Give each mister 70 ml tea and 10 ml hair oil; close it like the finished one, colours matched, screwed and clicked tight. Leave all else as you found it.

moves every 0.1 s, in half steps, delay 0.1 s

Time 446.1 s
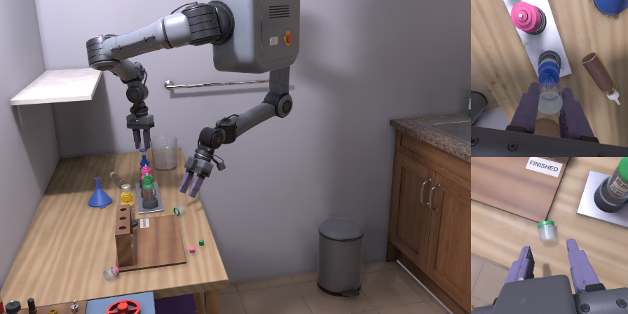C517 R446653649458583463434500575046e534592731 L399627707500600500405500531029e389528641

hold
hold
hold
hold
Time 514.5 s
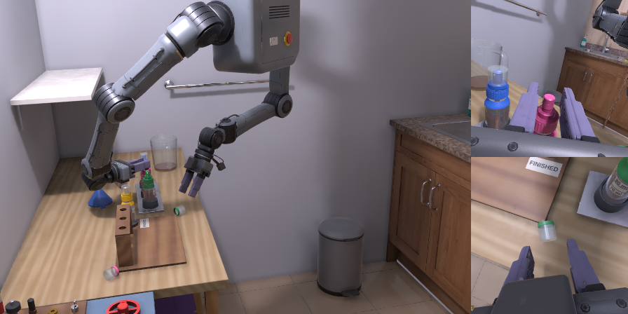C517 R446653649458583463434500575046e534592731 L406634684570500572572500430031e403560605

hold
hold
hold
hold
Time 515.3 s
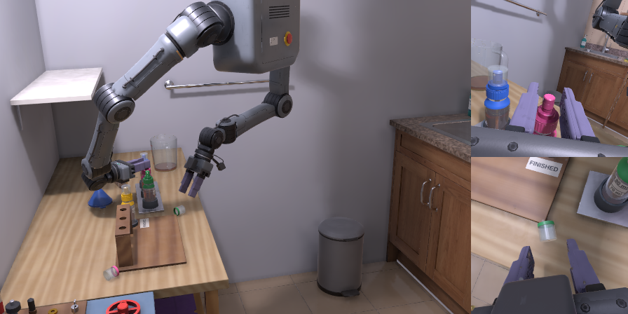C517 R446653649458583463434500575046e534592731 L406634684570500572572500430031e403560605

hold
hold
hold
hold
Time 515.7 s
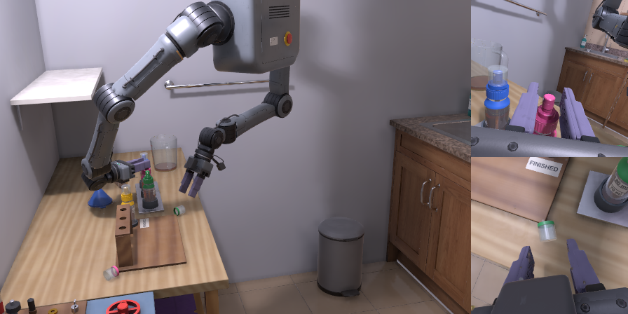C517 R446653649458583463434500575046e534592731 L406634684570500572572500430031e403560605

hold
hold
hold
hold
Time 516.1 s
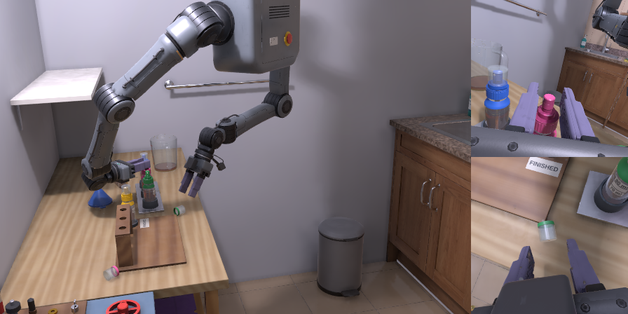C517 R446653649458583463434500575046e534592731 L406634684570500572572500430031e403560605

hold
hold
hold
hold
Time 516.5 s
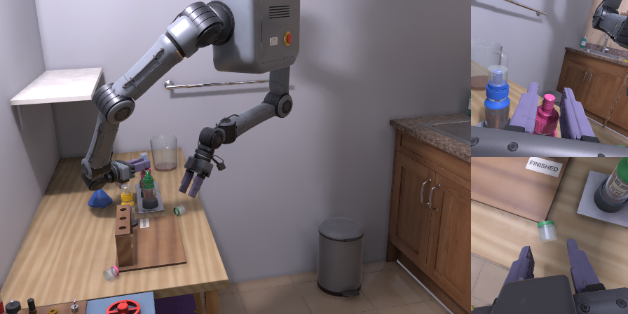C517 R446653649458583463434500575046e534592731 L406634684570500572572500430031e403560605

hold
hold
hold
hold
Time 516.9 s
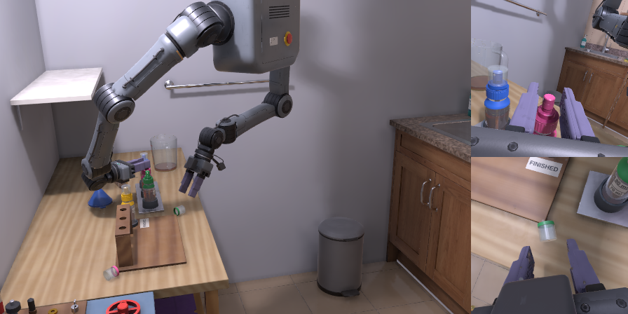C517 R446653649458583463434500575046e534592731 L406634684570500572572500430031e403560605

hold
hold
hold
hold
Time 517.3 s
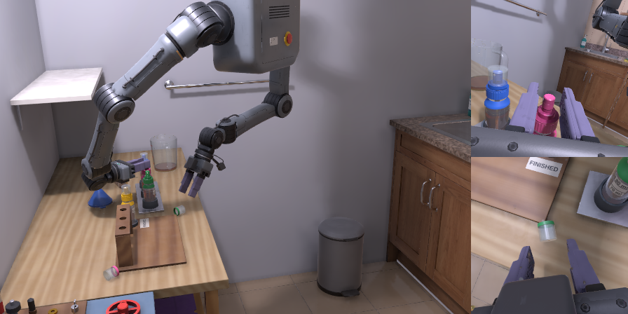C517 R446653649458583463434500575046e534592731 L406634684570500572572500430031e403560605

hold
hold
hold
hold
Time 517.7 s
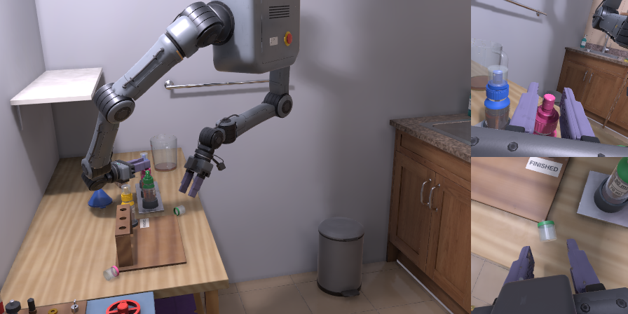C517 R446653649458583463434500575046e534592731 L406634684570500572572500430031e403560605

hold
hold
hold
hold
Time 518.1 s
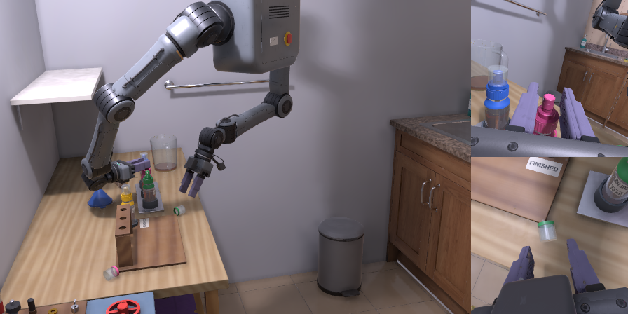C517 R446653649458583463434500575046e534592731 L406634684570500572572500430031e403560605

hold
hold
hold
hold
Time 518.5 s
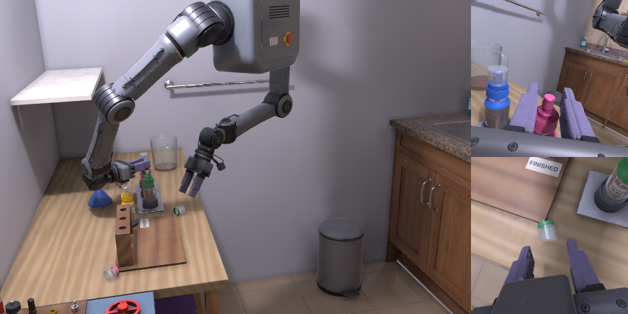C517 R446653649458583463434500575046e534592731 L406634684570500572572500430031e403560605

hold
hold
hold
hold
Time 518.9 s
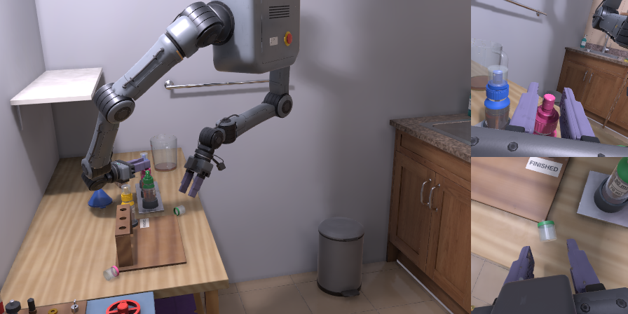C517 R446653649458583463434500575046e534592731 L406634684570500572572500430031e403560605

hold
hold
hold
hold
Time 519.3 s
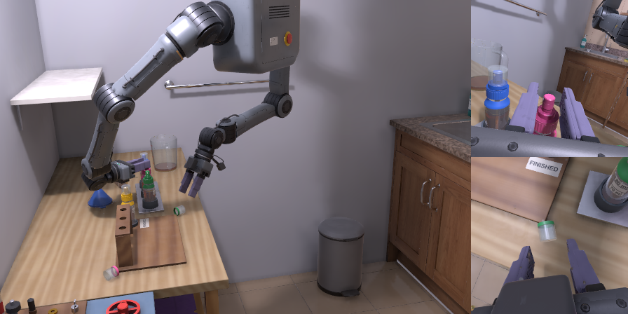C517 R446653649458583463434500575046e534592731 L406634684570500572572500430031e403560605

hold
hold
hold
hold
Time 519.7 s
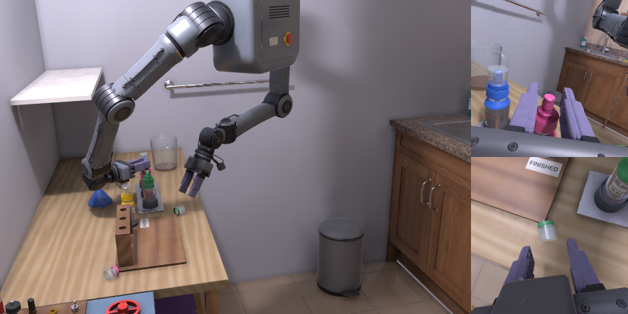C517 R446653649458583463434500575046e534592731 L406634684570500572572500430031e403560605

hold
hold
hold
hold
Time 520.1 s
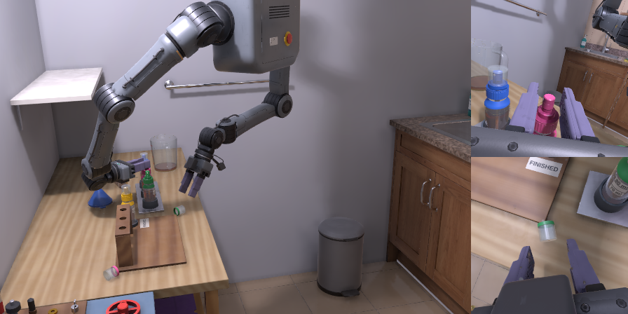C517 R446653649458583463434500575046e534592731 L406634684570500572572500430031e403560605

hold
hold
hold
hold
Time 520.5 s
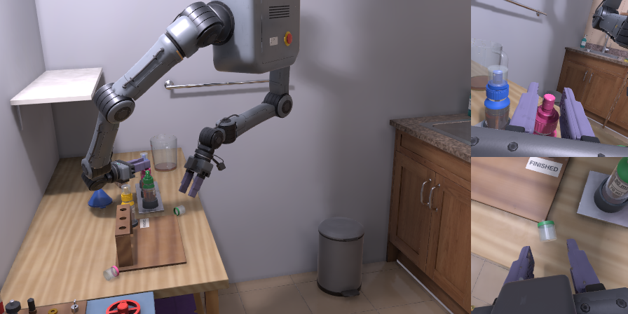C517 R446653649458583463434500575046e534592731 L406634684570500572572500430031e403560605

hold
hold
hold
hold
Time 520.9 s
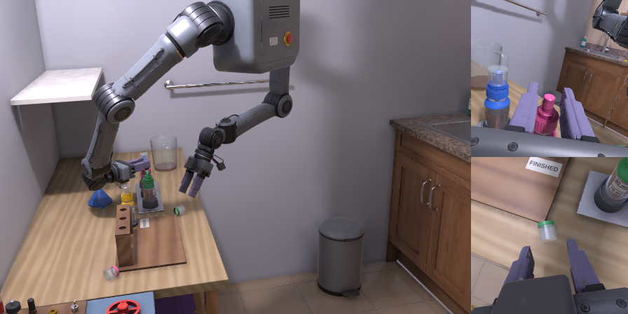C517 R446653649458583463434500575046e534592731 L406634684570500572572500430031e403560605

hold
hold
hold
hold
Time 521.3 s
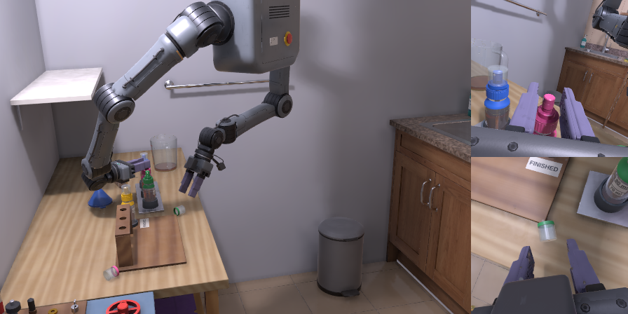C517 R446653649458583463434500575046e534592731 L406634684570500572572500430031e403560605

hold
hold
hold
hold
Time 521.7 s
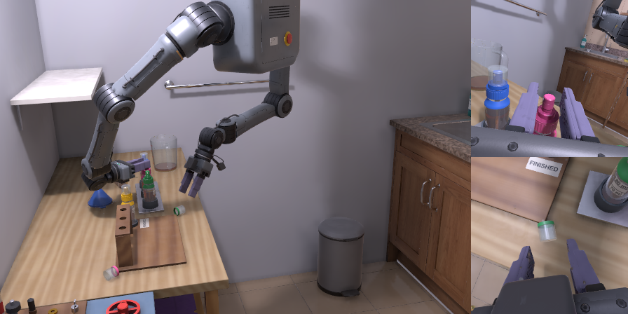C517 R446653649458583463434500575046e534592731 L406634684570500572572500430031e403560605

hold
hold
hold
hold
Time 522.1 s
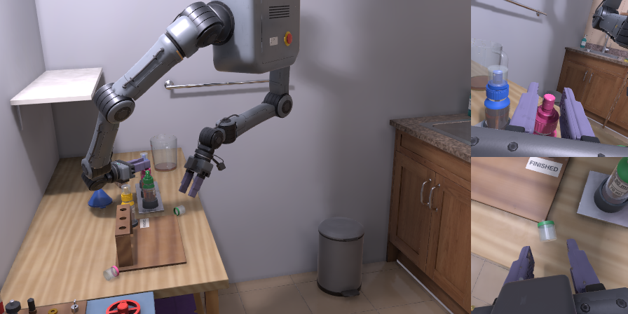C517 R446653649458583463434500575046e534592731 L406634684570500572572500430031e403560605

hold
hold
hold
hold
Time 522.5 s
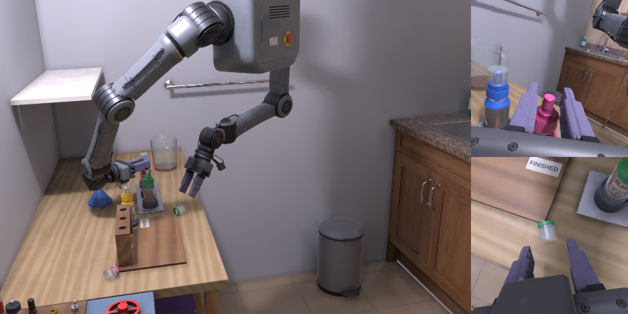C517 R446653649458583463434500575046e534592731 L406634684570500572572500430031e403560605

hold
hold
hold
hold
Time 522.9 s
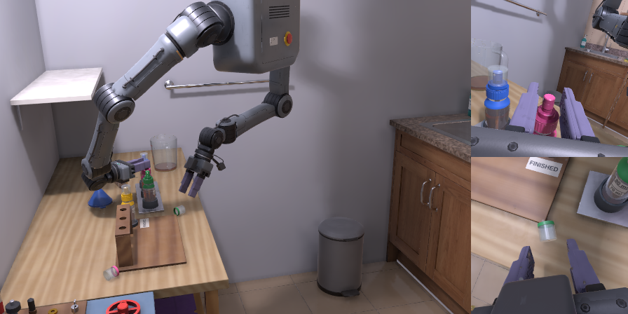C517 R446653649458583463434500575046e534592731 L406634684570500572572500430031e403560605

hold
hold
hold
hold
